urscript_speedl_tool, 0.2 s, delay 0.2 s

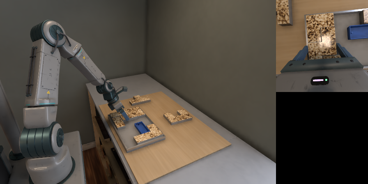R -86 577 847, 41 89 19, 43 -1 -90, 98. Base. Camera 628, 0 45 89, 100 0 0

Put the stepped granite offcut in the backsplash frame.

speedl(in_tool([0.000, 0.000, 0.000, 0.00, 0.00, 0.00]), a=5)
rq_move(50)
set_base([0.000, 0.000, 0.00])
